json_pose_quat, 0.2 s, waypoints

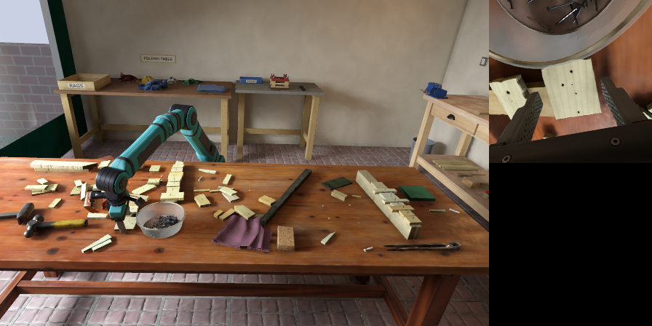R 911 -263 799, -27 -2 -96, 96 9 -27, 73. Base. Camera 1891 183 1543, -90 1 -44, 0 100 4
{"arm": {"position": [0.911, -0.263, 0.799], "rotation": [0.092, -0.668, -0.732, 0.100], "gripper": 0.073}, "base": [0.000, 0.000, 0.000]}

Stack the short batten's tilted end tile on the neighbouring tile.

{"arm": {"position": [0.910, -0.264, 0.795]}}
